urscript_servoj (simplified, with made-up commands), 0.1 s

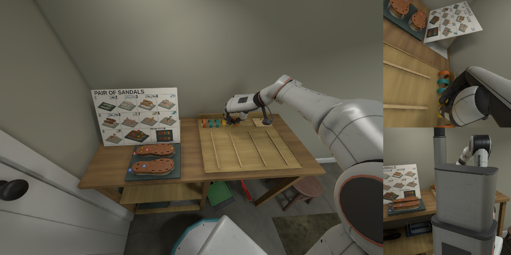R joints -29 14 94 23 65 -120, 534 395 901, 28 7 -96, -29 96 -1, 0, tips 21 57 176, 34 79 178, 9 75 177, -14 60 80, -31 59 73. Torso joints 321. Base. Head 43 46. Camera 0 212 1389, 51 47 -72, 68 -73 0
servoj([-0.5019, 0.2383, 1.6392, 0.3950, 1.1390, -2.0950])
rq_move(255)
set_thumb([0.021, 0.057, 0.176])
set_index([0.034, 0.079, 0.178])
set_middle([0.009, 0.075, 0.177])
set_ring([-0.014, 0.060, 0.080])
set_little([-0.031, 0.059, 0.073])
set_torso([0.321])
set_base([0.000, 0.000, 0.0000])
set_head([0.7496, 0.8038])

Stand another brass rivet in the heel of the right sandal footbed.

servoj([-0.5760, 0.1507, 1.7504, 0.4144, 1.0715, -2.0262])
set_thumb([0.023, 0.063, 0.175])
set_index([0.033, 0.074, 0.177])
set_middle([0.009, 0.074, 0.177])
